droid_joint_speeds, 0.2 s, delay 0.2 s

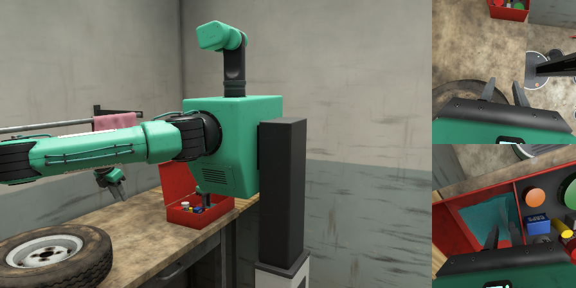R joints 60 68 -98 115 -126 67 -118, 440 -382 48, 9 -11 -99, 8 99 -11, 24. L joints 84 57 -95 124 -86 61 -31, 461 152 252, -3 -42 -91, -100 8 0, 38. Torso joints 833. Base. Camera -492 971 656, 53 -83 -17, -84 -54 -2

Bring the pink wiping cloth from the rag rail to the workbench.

[0.14, 0.10, 0.10, 0.18, 0.16, 0.20, -0.04, 0.78, 0.00, 0.00, 0.00, 0.00, 0.00, 0.00, 0.00, 0.65, 0.000, 0.000, 0.000, 0.00]
